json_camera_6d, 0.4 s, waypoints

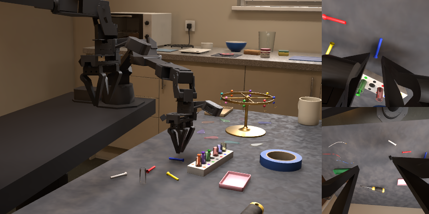R -133 -18 984, 1 99 13, 26 -13 96, 66. L 57 119 1209, -3 100 6, 42 -4 91, 23. Camera 433, 1 -97 -23
{"right": {"position": [-0.133, -0.018, 0.984], "rotation": [-0.965, -0.020, 0.263, 0.263, -0.126, 0.956], "gripper": 0.066}, "left": {"position": [0.057, 0.119, 1.209], "rotation": [-0.909, -0.054, 0.414, 0.416, -0.044, 0.908], "gripper": 0.023}}

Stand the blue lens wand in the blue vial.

{"right": {"position": [-0.133, -0.018, 0.984], "rotation": [-0.964, -0.019, 0.264, 0.264, -0.126, 0.956], "gripper": 0.066}, "left": {"position": [0.056, 0.139, 1.212], "rotation": [-0.909, -0.060, 0.412, 0.415, -0.049, 0.909], "gripper": 0.014}}
